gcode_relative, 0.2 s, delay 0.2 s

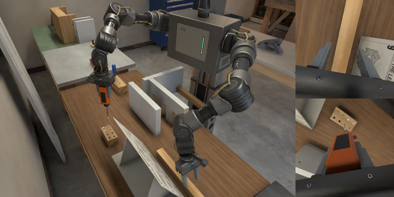R 636 -141 311, 1 0 -100, 56 -83 0, 42. L 567 398 77, 6 34 -94, 98 -18 0, 55. Base. Camera 1077 674 937, -54 -60 -59, -74 68 -1

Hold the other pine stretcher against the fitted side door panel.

T1 G91 G1 X0.0 Y0.0 Z0.0 A0.0 B0.0 C0.0 S31.8
T2 G91 G1 X1.0 Y5.5 Z-14.5
